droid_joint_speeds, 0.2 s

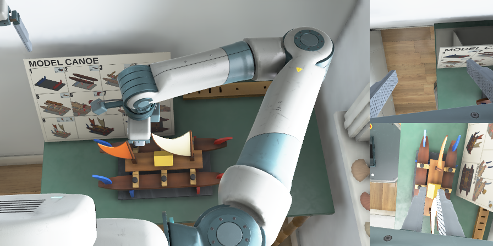R joints 79 37 -90 136 77 -88 15, 418 -113 334, 2 8 -100, 99 -11 1, 20. L joints 74 30 -67 78 73 -101 44, 711 218 359, 0 0 -100, 0 -100 0, 128. Torso joints 900. Base. Camera -23 -158 1362, 41 -6 -91, -15 -99 0

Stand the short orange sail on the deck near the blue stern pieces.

[0.05, 0.11, 0.06, 0.12, 0.10, -0.03, 0.01, 0.85, 0.00, 0.00, 0.00, -0.01, 0.00, 0.00, -0.01, 0.00, 0.000, 0.000, 0.000, 0.00]
